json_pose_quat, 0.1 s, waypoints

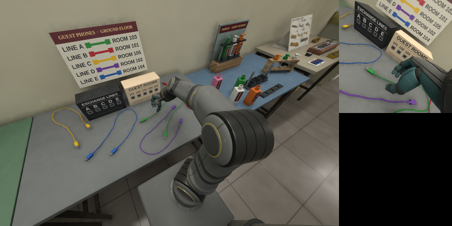R 436 -40 103, -1 23 -97, 100 3 -1, 29, tips 13 18 105, 18 60 105, 4 60 105. Base. Camera 7 120 580, 57 -32 -75, -49 -87 0
{"arm": {"position": [0.436, -0.040, 0.103], "rotation": [0.088, -0.693, -0.711, -0.079], "gripper": 0.029, "thumb": [0.013, 0.018, 0.105], "index": [0.018, 0.060, 0.105], "middle": [0.004, 0.060, 0.105]}, "base": [0.000, 0.000, 0.000]}

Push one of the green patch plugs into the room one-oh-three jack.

{"arm": {"position": [0.465, -0.006, 0.066], "rotation": [0.104, -0.689, -0.710, -0.100], "thumb": [0.012, 0.019, 0.104], "middle": [0.004, 0.060, 0.104]}}
